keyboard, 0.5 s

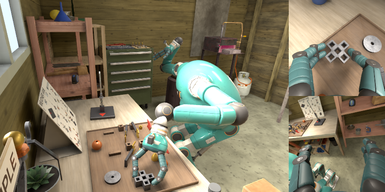R 129 290 1550, -69 50 -52, -49 21 85, 126, tips 0 -75 146, 12 74 147, -12 74 147. L 14 495 497, -29 73 -61, -90 1 44, 56, tips 0 37 146, 12 -36 146, -12 -36 147. Base. Camera 525, 1 37 93, 100 -2 0

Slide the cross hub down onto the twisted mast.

L> x19 thumb 0 -7 0 index 0 3 0 middle 0 7 0
